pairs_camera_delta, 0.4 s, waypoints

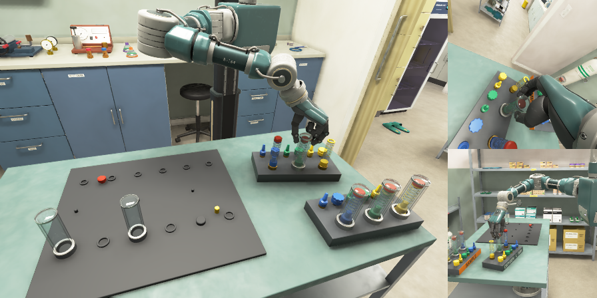R 238 -30 694, -4 82 57, 100 5 -1, 31, tips 12 23 124, 25 68 126, 6 71 126, -10 42 56, -22 42 51. Base. Camera 501, 4 -82 -57

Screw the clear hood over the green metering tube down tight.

position x=-1 y=-27 z=-22 rotation rx=+0.0 ry=+0.7 rz=+0.5 grip=+9 thumb thumb_x=+2 thumb_y=-3 thumb_z=+0 index index_x=-1 index_y=+7 index_z=+0 middle middle_x=+0 middle_y=+4 middle_z=-1 ring ring_x=+0 ring_y=-1 ring_z=+4 little little_x=+1 little_y=-2 little_z=+3 | base forward=+0 left=+0 turn_left=+0.0
